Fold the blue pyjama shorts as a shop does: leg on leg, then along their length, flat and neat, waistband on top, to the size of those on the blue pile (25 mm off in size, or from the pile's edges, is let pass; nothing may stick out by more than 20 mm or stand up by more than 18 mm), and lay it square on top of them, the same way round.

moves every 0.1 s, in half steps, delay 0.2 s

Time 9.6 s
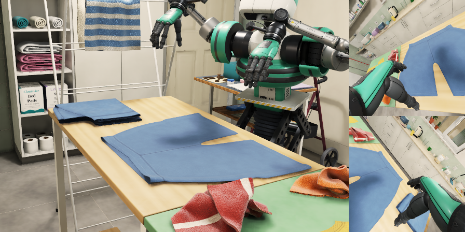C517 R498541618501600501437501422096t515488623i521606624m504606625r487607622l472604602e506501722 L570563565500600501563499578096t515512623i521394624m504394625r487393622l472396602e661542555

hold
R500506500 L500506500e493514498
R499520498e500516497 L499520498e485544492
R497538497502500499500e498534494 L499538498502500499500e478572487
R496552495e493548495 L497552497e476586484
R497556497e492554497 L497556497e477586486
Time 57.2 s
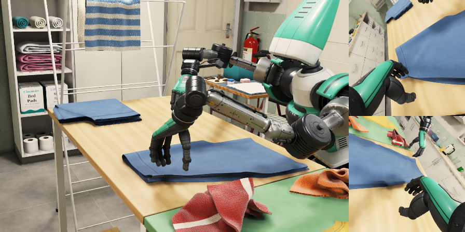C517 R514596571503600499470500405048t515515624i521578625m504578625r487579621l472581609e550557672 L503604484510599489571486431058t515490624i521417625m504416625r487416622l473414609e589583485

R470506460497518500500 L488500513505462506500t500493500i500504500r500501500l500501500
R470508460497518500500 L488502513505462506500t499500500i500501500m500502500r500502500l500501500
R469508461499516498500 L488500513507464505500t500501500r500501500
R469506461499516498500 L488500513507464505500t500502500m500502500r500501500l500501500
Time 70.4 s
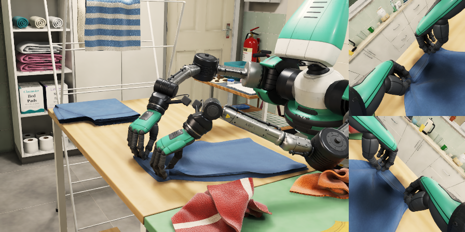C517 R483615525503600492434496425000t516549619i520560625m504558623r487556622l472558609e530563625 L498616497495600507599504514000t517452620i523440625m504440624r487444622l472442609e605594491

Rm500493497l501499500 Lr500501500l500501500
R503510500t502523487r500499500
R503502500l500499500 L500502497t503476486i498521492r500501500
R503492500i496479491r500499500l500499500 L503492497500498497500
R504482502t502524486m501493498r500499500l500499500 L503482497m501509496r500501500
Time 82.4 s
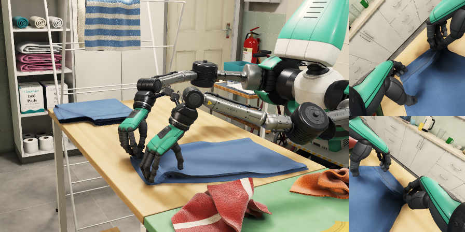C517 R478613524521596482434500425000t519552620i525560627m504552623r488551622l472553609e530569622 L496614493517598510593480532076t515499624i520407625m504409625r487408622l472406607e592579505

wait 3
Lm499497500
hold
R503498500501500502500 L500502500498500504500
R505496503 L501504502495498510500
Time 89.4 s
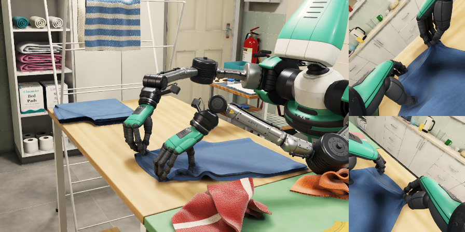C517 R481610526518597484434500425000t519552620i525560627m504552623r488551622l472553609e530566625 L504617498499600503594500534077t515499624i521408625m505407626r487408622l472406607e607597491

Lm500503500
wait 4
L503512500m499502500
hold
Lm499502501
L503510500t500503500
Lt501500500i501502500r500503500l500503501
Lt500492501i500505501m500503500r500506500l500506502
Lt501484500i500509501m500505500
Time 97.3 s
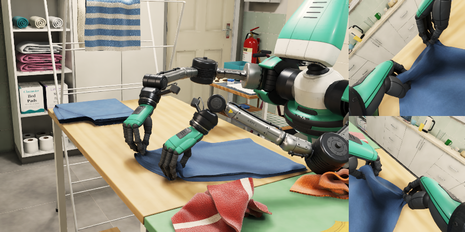C517 R481610526518597484434500425000t519552620i525560627m504552623r488551622l472553609e530566625 L505617498501600504594498534006t517456619i521435624m504435624r487436622l472435610e606597491

Lt501485494i499515496m500507499r500502500l500502500
Lt501479489i499519493m500509497r500503500l500502500
L502510499t502478489i499520493m500509497
Ll500502500
Lt502478489i500521493m501509497
L502510499t502477488r501502500l500502500
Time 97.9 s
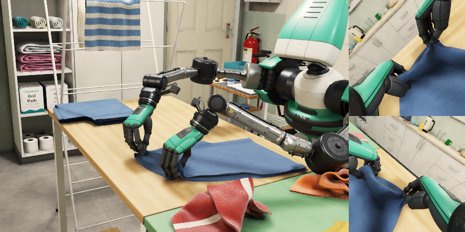C517 R481610526518597484434500425000t519552620i525560627m504552623r488551622l472553609e530566625 L505617498501600504594498534004t518456620i520436625m504438624r487441622l472439609e606597491

Li500522492m501510496
L501510502r500502500
Lt501476487l500501500
Li498523492
Lm500510496
Lr500501500
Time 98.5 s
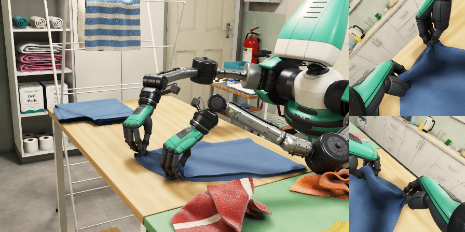C517 R481610526518597484434500425000t519552620i525560627m504552623r488551622l472553609e530566625 L505617498501600504594498534003t519456621i522436626m504438625r487443622l472441609e606597491

Li498523491m500511496l500501500
R500498500 L501508502t501475487r500502500
R501492502501500502500 L503500500502502499500
R503484500 L504492502501502502500i499524491l500501500
R504478502503500503500e503482503 L504484502501502502500
R507476502503500503500e504478505 L504476502501502502500t501475486
R508474503501500504500 L505470503503502503500t500474486m501511496r500501499l500501500
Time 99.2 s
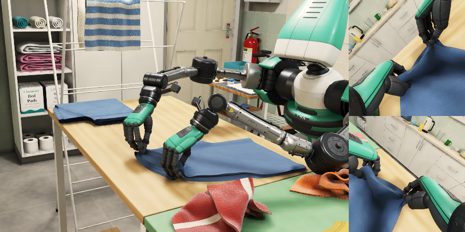C517 R481608526517597485434500425000t519552620i525560627m504552623r488551622l472553609e530564626 L505616498500600504594498533003t519456621i524436626m504439625r487444622l472443609e606597491

R508474503501502504500 L507470505501504504500
R510474505501502504500 L510472505500504503500
R511476506500502503500 L511472504500504503500i495524490m500511495r500501500
R511476506498502504500 L511472504501504504500t500473485l500501500
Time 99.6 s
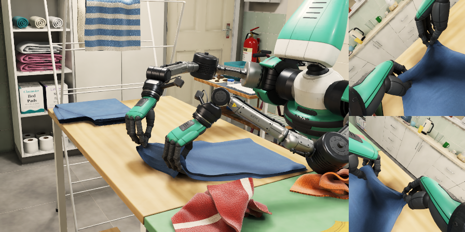C517 R483603526514598486433499425000t519552620i525560627m504552623r488551622l472553609e530561627 L506610499498600505595500531002t520456621i525437626m504440626r487446621l472444609e607595490

R512476505500502506500 L511474506501504504500
R514476507 L512476508500504503500i495525490
R514480507500502503500 L514476507500504503500
R511482506500502503500 L514478507
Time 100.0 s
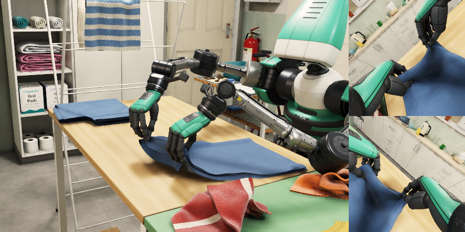C517 R485598527510598486432496426000t519552620i525560627m504552623r488551622l472553609e531558630 L508604500496600506596503528002t521456621i525437626m503440625r487446621l472444609e608595488

R510484505500502503500 L511484506501502502500m501511495
R507490505 L505490503t499472485r500501500
Li490523491
hold
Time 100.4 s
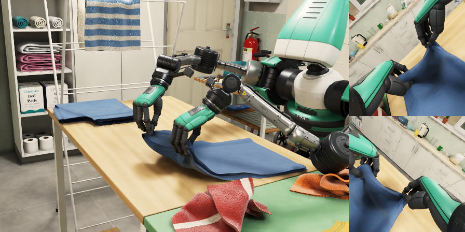C517 R487595529508599485432495427000t519552620i525560627m504552623r488551622l472553609e531556633 L511600501494600506596504527002t521456621i529438626m504441625r487446621l472445609e609595487

Li493525490l501501500
Li500527490
hold
Lt499472484
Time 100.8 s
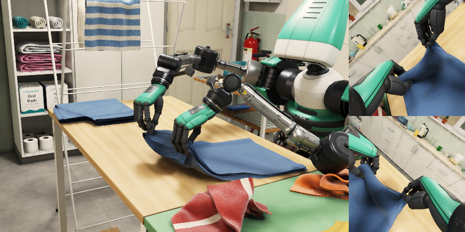C517 R487595529508599485431495427000t519552620i525560627m504552623r488551622l472553609e531556633 L510600501494600506596504527001t520455622i521436627m504442625r487447621l472445609e609594487

Lt498471484m501511496r500501500l500501500
Lm501511495
hold
Lt498470484r500501500
L501498502
R508490503500500503500 L505490503498502501500t498469483
R516478510 L512480508500502503500
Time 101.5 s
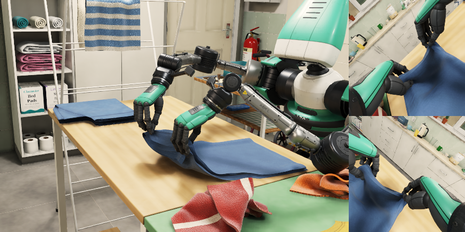C517 R487595529508599485432495427000t519552620i525560627m504552623r488551622l472553609e531556633 L511600501494600506596504527001t523457622i530438627m504442626r487449621l473446609e609594487

R523466514500500503500 L519470510500504503500l500501500
R527464516500502503500e506476522 L520466511500504503500
R530462516e510474523 L520464511500504503500
R531460518500502503500 L522464513500504503500
